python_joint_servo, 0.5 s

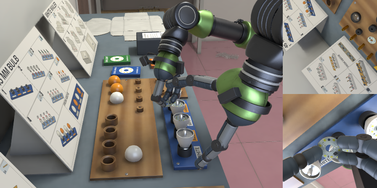R joints -13 1 108 28 -78 137, 494 -68 105, 1 2 -100, -54 -84 -2, 18, tips 0 -18 129, 12 17 130, -12 17 130. L joints 16 -5 135 0 -110 -70, 483 249 247, 62 -45 -65, -23 69 -69, 126, tips 0 75 145, 12 -74 147, -12 -74 147. Torso joints 694. Base. Camera 574 780 581, -1 -89 -46, -100 3 -2
right.servo_j([-0.233, 0.018, 1.879, 0.490, -1.358, 2.398])
right.gripper.move(0.018)
right.move_thumb(0.000, -0.018, 0.129)
right.move_index(0.012, 0.017, 0.130)
right.move_middle(-0.012, 0.017, 0.130)
left.servo_j([0.274, -0.090, 2.360, -0.008, -1.924, -1.216])
left.gripper.move(0.126)
left.move_thumb(0.000, 0.075, 0.145)
left.move_index(0.012, -0.074, 0.147)
left.move_middle(-0.012, -0.074, 0.147)
torso.move(0.694)
base.move(0.000, 0.000, 0.000)

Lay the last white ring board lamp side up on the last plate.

right.servo_j([-0.467, 0.008, 1.900, 0.415, -1.307, 2.538])
right.gripper.move(0.015)
right.move_thumb(0.000, -0.016, 0.128)
right.move_index(0.012, 0.015, 0.130)
right.move_middle(-0.012, 0.015, 0.130)
